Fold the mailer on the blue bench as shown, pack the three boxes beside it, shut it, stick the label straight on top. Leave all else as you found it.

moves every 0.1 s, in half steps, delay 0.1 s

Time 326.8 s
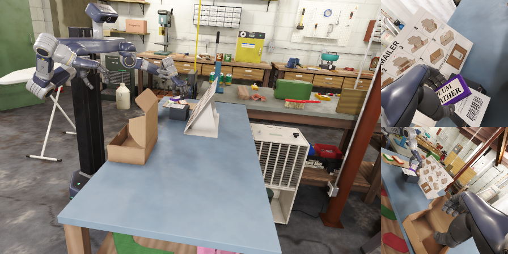C523 R403568512530594517581465547050t515514624i521579625m504580625r487580621l473582609e330581529 L485611632507600496427508567046t515484624i521423626m504422625r488422622l472426610e455592727

L439498424497476497500t501486498r500502500
L434500430497474497500e528484399
L428502436499474499500e521482393
L423502439499474499500e512488387
L419504444497474497500e501492385
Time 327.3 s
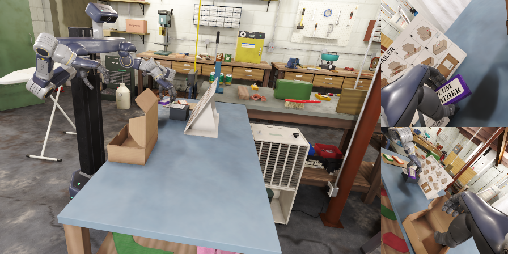C523 R403568512530594517581465547050t515514624i521579625m504580625r487580621l473582609e330580529 L467611612510599497413511548046t515484624i521423626m504422625r488422622l472426610e463588701

L418504448497476497500e488496385
L415506451499476499500e482484388
L415506457499478499500e478458392
L427504464499482499500e481450416
L446502473497488500500e481454437
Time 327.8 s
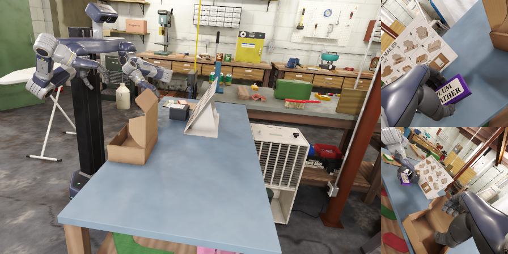C523 R403568512530594517581465547050t515514624i521579625m504580625r487580621l473582609e330581529 L445613598514599497405514527046t515484624i521423626m504422625r488422622l472426610e460583669

L471500487499494501500e487470464
L490498499
hold
hold
hold
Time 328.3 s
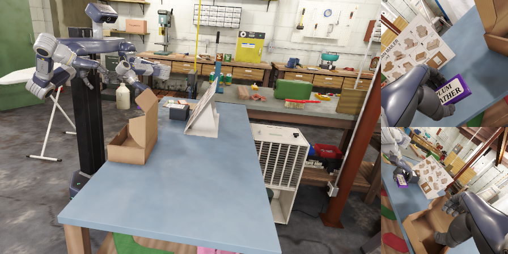C523 R403568512530594517581465547050t515514624i521579625m504580625r487580621l473582609e330581529 L439613595513599497404513523046t515484624i521423626m504422625r488422622l472426610e457576660

hold
B501498500
B503491500
B505481501
B508471501
B511463501
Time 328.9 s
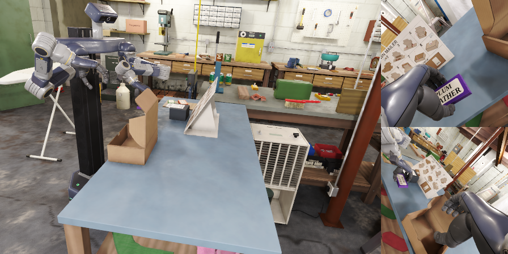C523 R403567509530594517581466547050t515514624i521579625m504580625r487580621l473582609e330581525 L439613592513599497404513523046t515484624i521423626m504422625r488422622l472426610e457577656

B514455501
B515450501
B516446501
B517443501
L497498503499498499500 B518441501
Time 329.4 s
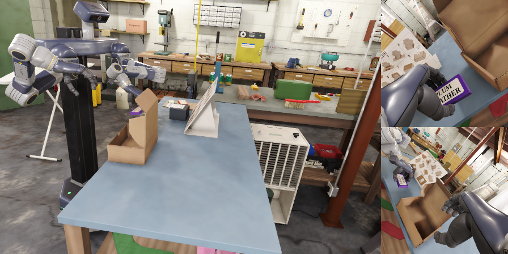C523 R399568482530594517581465547050t515514624i521579625m504580625r487580621l473582609e326581499 L434613565513599497403513522046t515484624i521423626m504422625r488422622l472426610e452577631

B518441501
B517444502
B516448502
B514453501
B512459501
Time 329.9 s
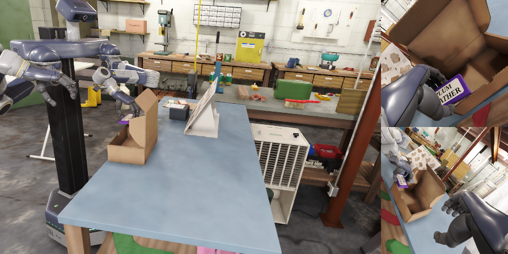C523 R394568449530594518581465547050t515514624i521579625m504580625r487580621l473582609e321581466 L429613532514599497403514521046t515484624i521423626m504422625r488422622l472426610e446577599

B510467501
B507476500
B504486500
hold
hold
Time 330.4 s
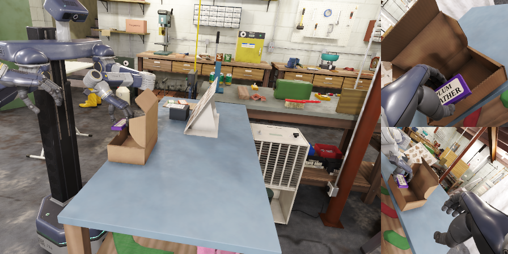C523 R391568432530594518581465547050t515514624i521579625m504580625r487580621l473582609e318581449 L426613516514599497403514521046t515484624i521423626m504422625r488422622l472426610e443577582

hold
hold
hold
hold
hold
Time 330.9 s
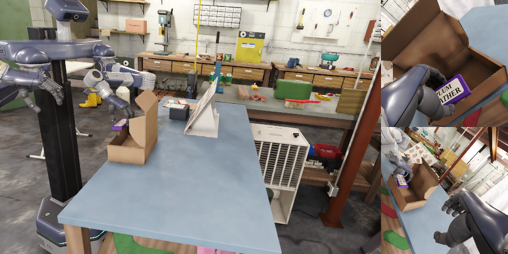C523 R391568433530594517581465548050t515514624i521579625m504580625r487580621l473582609e318581449 L426613516514599497403514521046t515484624i521423626m504422625r488422622l472426610e443577582

hold
hold
L500498503
L503500500
L519504493500496506500e506486508
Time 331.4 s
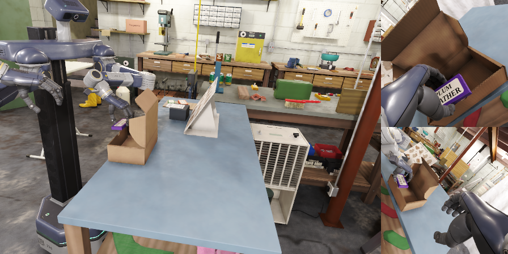C523 R391568433530594517581465548050t515514624i521579625m504580625r487580621l473582609e318581449 L426613516514599497403514521046t515484624i521423626m504422625r488422622l472426610e443577582

L539514486502492510500e508470509
L555528477502488513500e508470509
L559542473501486514500e503494505
L546554479501488514500e499520501
L525564487500492508500e496534499
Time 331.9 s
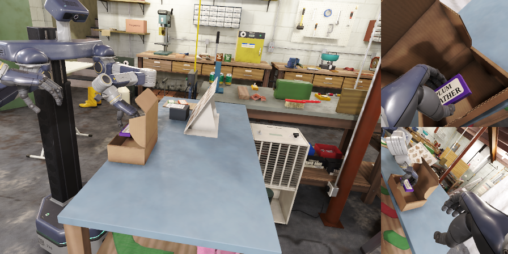C523 R391568433530594517581465548050t515514624i521579625m504580625r487580621l473582609e318581449 L437620511504600499401504512046t515484624i521423626m504422625r488422622l472426610e445572584

L511562497500496503500e496530499
L504554501
L503548503
L501540501
L500526503
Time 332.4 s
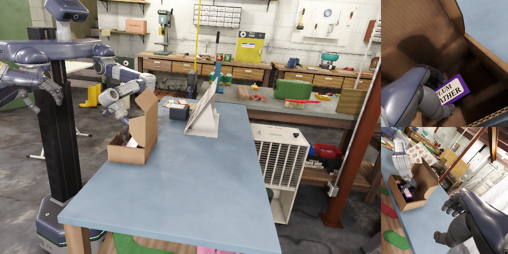C523 R391568433530594517581465548050t515514624i521579625m504580625r487580621l473582609e318581449 L441636509500600500400500509046t515484624i521423626m504422625r488422622l472426610e444580584

L499514501
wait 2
Lm501504499r499502499
hold
Lt501490499i500506499m501503499
Lt500497500i500502500m500501500r501500500
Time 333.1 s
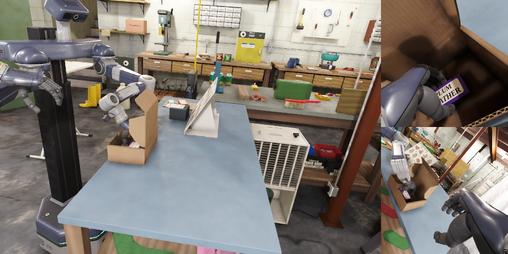C523 R391568433530594517581465548050t515514624i521579625m504580625r487580621l473582609e318581449 L441640509500600500400500509047t515485624i521423626m505422625r487422621l472426610e443583584

Lt500501500i500499500m499499500r501499501l500499500
Lt500502500i500497500m499497500r501497501l500497500
Lt500503500i500496500m499496500r500496500l500496500
Lt500504500i500495500m500495500r500495500l500494500
Lt500511500i500486500m500488500r500488500l500487499
Lt500518500i500475498m500481500r500484500l500481496
Lt500521499i500471495m500479500r500482500l500481494
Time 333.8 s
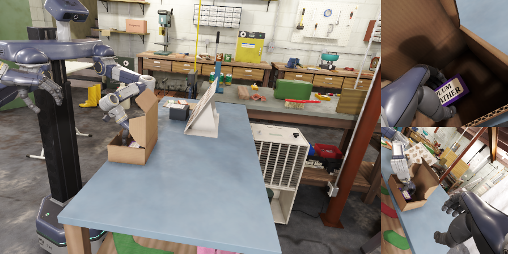C523 R391568433530594517581465548050t515514624i521579625m504580625r487580621l473582609e318581449 L441640509500600500400500509060t515491624i521416626m504415625r488415622l472418610e443583584

L500498503i500485498m501483500
Li500498500m501488499r500491499l500494497
Lm500497499
Li500504502m500501500
Lm500503500r500499500
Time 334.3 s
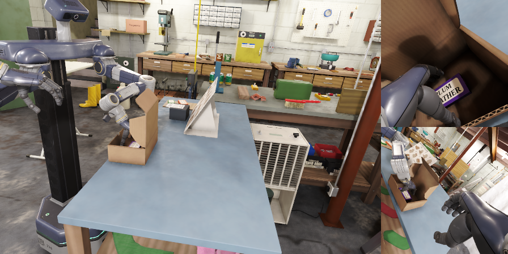C523 R391568433530594517581465548050t515514624i521579625m504580625r487580621l473582609e318581449 L441640509500600500400500509096t515512623i521393624m504391625r488395622l472398604e443583584

hold
L500488503m500501500
L499476504
L497456503e504476498
L497436506e505462497
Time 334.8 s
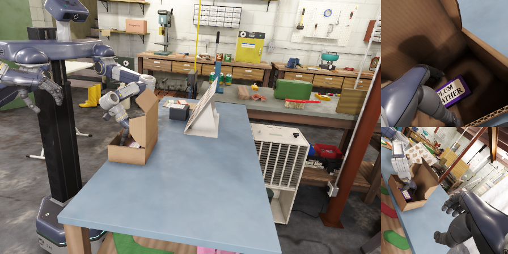C523 R391568433530594517581465548050t515514624i521579625m504580625r487580621l473582609e318581449 L441638509500600500400500509096t515512623i521396625m504394625r488394621l472398603e443582584

L491418513500498500500
L480412525500496500500e506458503
L461424543500494497500e507436507
L448442561500494494500e505418510
L442462577500492494500e504412520
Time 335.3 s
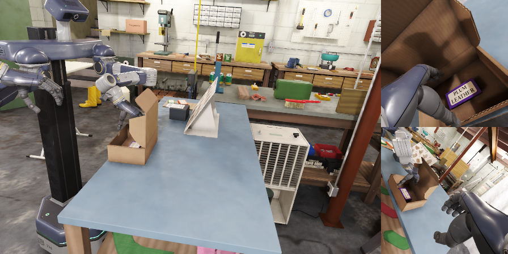C523 R391568433530594518581465548050t515514624i521579625m504580625r487580621l473582609e318580449 L436617514501600500400501506096t515511623i521396625m504394625r488394622l472398603e445569585

L445478588500492494500e498416523
L460488599501492496500e496416534
L479494605501492499500e496422550
L498498608501492499500e504450568
L513500608501492499500e512476583
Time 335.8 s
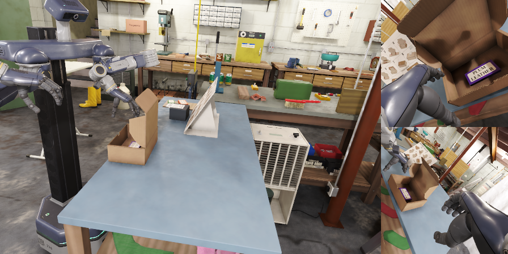C523 R391568433530594517581465548050t515514624i521579625m504580625r487580621l473582609e318581449 L425611538507600499400507499096t515511623i521396625m504394625r488394622l472398603e445545594

L526500606501492501500e511488601
L533500602500492503500e508500617
L538500601501494501500e506534629
L544498598501494501500e497554642
L548498596e476564653
